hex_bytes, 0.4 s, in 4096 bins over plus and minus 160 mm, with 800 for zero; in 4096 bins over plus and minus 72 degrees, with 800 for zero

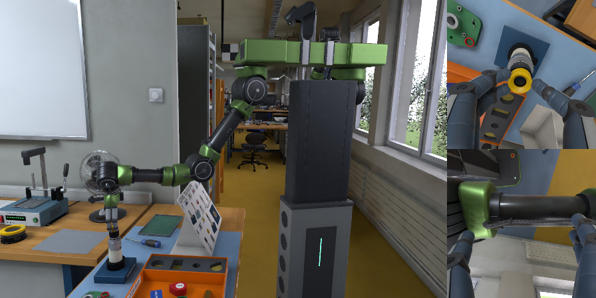R 538 -68 1495, 0 100 0, -18 0 98, 126, tips 0 -75 145, 12 74 147, -12 74 147. L -425 512 1100, 0 100 0, -23 0 97, 27, tips 0 22 145, 12 -22 147, -12 -22 147. Base. Camera 1558, 0 18 98, 100 -1 0

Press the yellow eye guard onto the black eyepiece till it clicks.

8058027FF8008008000008008008008008008008008008007DE82F68D8068138017CA80093480C8006BE8018006EA7FE800800800
